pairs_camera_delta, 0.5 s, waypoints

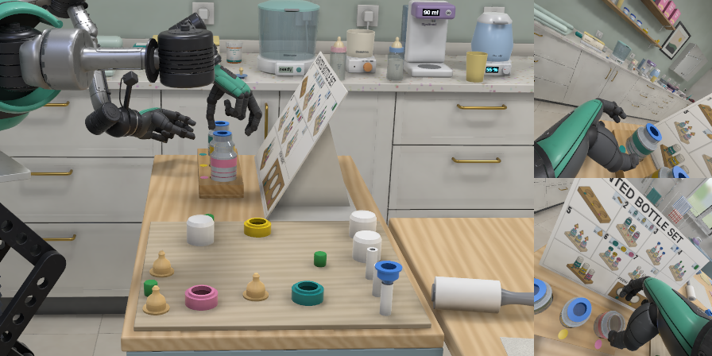R -78 -111 1902, -11 94 31, 99 13 -4, 63, tips 15 8 124, 24 85 125, 6 87 125, -10 40 66, -21 40 59. L -180 -110 2058, 92 33 21, 10 32 -94, 66, tips 15 -6 124, 24 -87 126, 6 -87 125, -10 -40 66, -22 -39 60. Base. Camera 642, 2 -95 -32

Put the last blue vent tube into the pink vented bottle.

R: position x=+60 y=+60 z=-174 rotation rx=-0.5 ry=+3.1 rz=-0.4 grip=-1 thumb thumb_x=+0 thumb_y=+0 thumb_z=+0 index index_x=+0 index_y=+0 index_z=+0 middle middle_x=+0 middle_y=-1 middle_z=+0 ring ring_x=+0 ring_y=+0 ring_z=+0 little little_x=+0 little_y=+0 little_z=+0 | L: position x=+0 y=+0 z=+0 grip=+1 thumb thumb_x=+0 thumb_y=+0 thumb_z=+0 index index_x=+0 index_y=+0 index_z=+0 middle middle_x=+0 middle_y=+0 middle_z=+0 ring ring_x=+0 ring_y=+0 ring_z=+0 little little_x=+0 little_y=+0 little_z=+0 | base forward=+0 left=+0 turn_left=+0.0
